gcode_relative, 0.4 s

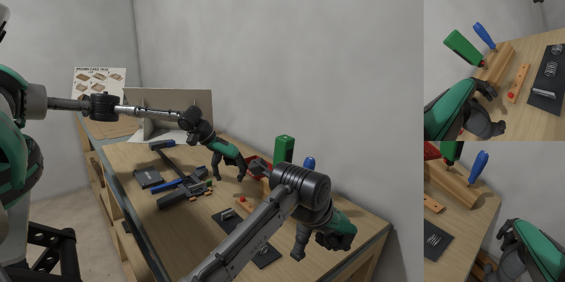R 547 -437 123, -1 1 -100, 100 0 -1, 33, tips 16 13 113, 16 79 110, 7 43 75, -9 40 66, -21 39 59. L 590 -97 94, 6 -3 -100, -80 60 -7, 49, tips 15 -18 125, 23 -83 126, 6 -82 125, -10 -40 66, -21 -39 60. Base. Camera 190 -629 508, 49 77 -40, 84 -53 0

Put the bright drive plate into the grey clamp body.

T1 G91 G1 X0.0 Y0.0 Z0.0 A0.0 B0.0 C0.0 S22.6
T1 M100 (thumb) 0.3 3.2 0.2
T1 M100 (index) 0.3 -4.7 0.3
T1 M100 (middle) 0.0 -0.1 -1.0
T2 G91 G1 X-18.3 Y-24.3 Z-1.0 A0.7 B0.8 C-15.7 S31.2
T2 M100 (thumb) -0.1 -0.2 0.1
T2 M100 (index) 0.0 10.3 0.0
T2 M100 (middle) 0.0 8.6 0.1
